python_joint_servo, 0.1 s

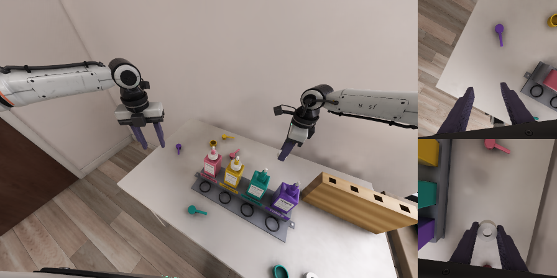R joints 101 38 -117 79 -78 72 -29, 546 -263 133, 1 0 -100, 91 -42 1, 37. L joints 102 47 -103 95 98 -85 -120, 491 251 198, 0 0 -100, 23 -97 0, 54. Torso joints 394. Base. Camera 151 8 586, 71 7 -71, 10 -100 0
right.servo_j([1.764, 0.666, -2.043, 1.380, -1.355, 1.253, -0.497])
right.gripper.move(0.037)
left.servo_j([1.779, 0.823, -1.802, 1.661, 1.705, -1.480, -2.094])
left.gripper.move(0.054)
torso.move(0.394)
base.move(0.000, 0.000, 0.000)

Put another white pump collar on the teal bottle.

right.servo_j([1.835, 0.700, -2.007, 1.556, -1.361, 1.314, -0.737])
right.gripper.move(0.032)
left.servo_j([1.780, 0.823, -1.802, 1.662, 1.705, -1.480, -2.093])
